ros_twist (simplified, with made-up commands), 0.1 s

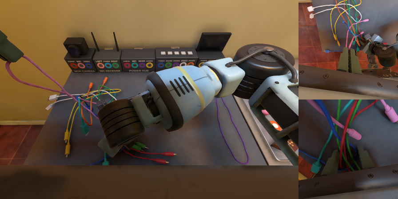R 316 97 16, 14 22 -97, 81 -58 -1, 44. L 355 213 321, 8 -4 -100, -25 -97 2, 3. Base. Head 0 55. Camera 194 0 428, 57 0 -82, 0 -100 0

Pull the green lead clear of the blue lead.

right_twist: {linear: {x: 0.000, y: 0.000, z: 0.000}, angular: {x: 0.00, y: 0.00, z: 0.00}}
right_gripper: {position: 0.011}
left_twist: {linear: {x: 0.000, y: 0.000, z: 0.000}, angular: {x: 0.00, y: 0.00, z: 0.00}}
left_gripper: {position: 0.000}
cmd_vel: {linear: {x: 0.000, y: 0.000}, angular: {z: 0.00}}
head: {pan: 0.00, tilt: 0.00}
